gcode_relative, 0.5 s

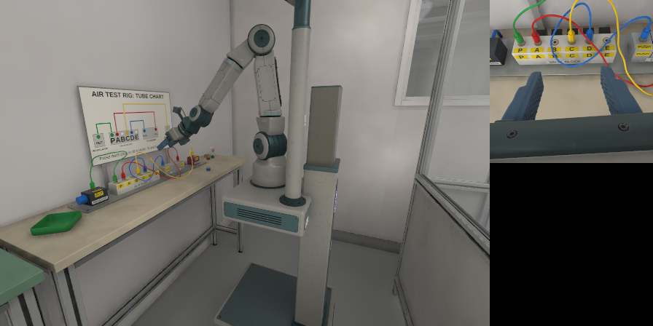R 489 138 207, 82 7 -57, 9 -100 0, 60. Base. Camera -229 847 376, 42 -87 -25, -90 -43 -1

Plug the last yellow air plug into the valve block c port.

M2
